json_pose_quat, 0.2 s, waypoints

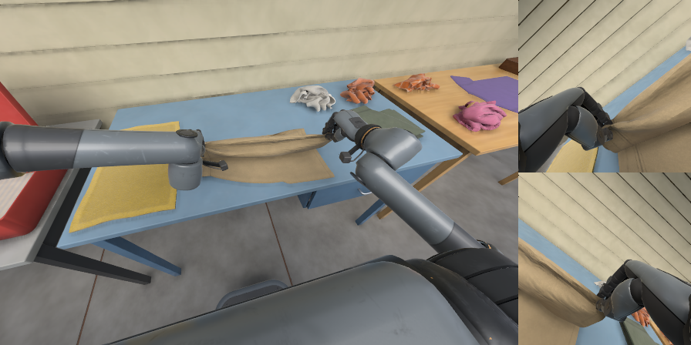R 509 -350 965, 55 0 -84, 84 0 55, 0, tips 18 37 123, 24 51 125, 6 48 123, -13 48 121. L 607 70 907, 56 -1 -83, -83 -1 -56, 1, tips 15 -35 123, 24 -52 125, 6 -52 125, -13 -48 121. Base. Head -14 52. Camera 123 -18 1329, 60 -15 -78, -25 -97 0
{"right": {"position": [0.509, -0.350, 0.965], "rotation": [0.203, 0.677, 0.677, 0.203], "gripper": 0.000, "thumb": [0.018, 0.037, 0.123], "index": [0.024, 0.051, 0.125], "middle": [0.006, 0.048, 0.123], "ring": [-0.013, 0.048, 0.121]}, "left": {"position": [0.607, 0.070, 0.907], "rotation": [0.203, -0.678, 0.675, -0.209], "gripper": 0.001, "thumb": [0.015, -0.035, 0.123], "index": [0.024, -0.052, 0.125], "middle": [0.006, -0.052, 0.125], "ring": [-0.013, -0.048, 0.121]}, "base": [0.000, 0.000, 0.000], "head": [-0.250, 0.901]}

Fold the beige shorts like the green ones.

{"right": {"position": [0.493, -0.350, 0.932], "rotation": [0.215, 0.674, 0.674, 0.215], "thumb": [0.021, 0.064, 0.111], "index": [0.023, 0.033, 0.116], "middle": [0.006, 0.043, 0.120], "ring": [-0.012, 0.048, 0.120]}, "left": {"position": [0.601, 0.072, 0.894], "rotation": [0.214, -0.677, 0.670, -0.216], "gripper": 0.000, "thumb": [0.020, -0.064, 0.111], "index": [0.022, -0.034, 0.117], "middle": [0.006, -0.042, 0.120], "ring": [-0.012, -0.047, 0.121]}}
